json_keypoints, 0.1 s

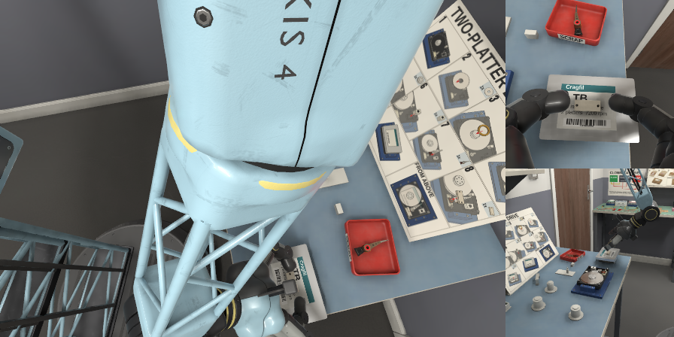R 553 104 82, 66 23 -71, 32 -95 0, 44, tips 0 -35 158, 30 125 157, 0 33 160, -30 122 159. Camera 472 103 658, -4 37 -93, 99 10 -1
{"arm": {"points": [473.9, 76.7, 167.6, 543.0, 134.4, 81.9, 563.8, 73.4, 81.9], "thumb": [0.0, -35.1, 158.0], "index": [30.3, 124.7, 157.0], "middle": [0.0, 32.6, 159.9], "ring": [-30.3, 121.9, 159.5]}}

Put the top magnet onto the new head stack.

{"arm": {"points": [474.0, 76.9, 149.5, 543.1, 134.5, 63.8, 563.9, 73.6, 63.8], "thumb": [0.0, -35.0, 158.1], "index": [30.3, 124.8, 157.4], "middle": [0.0, 32.7, 159.8], "ring": [-30.3, 125.8, 155.6]}}
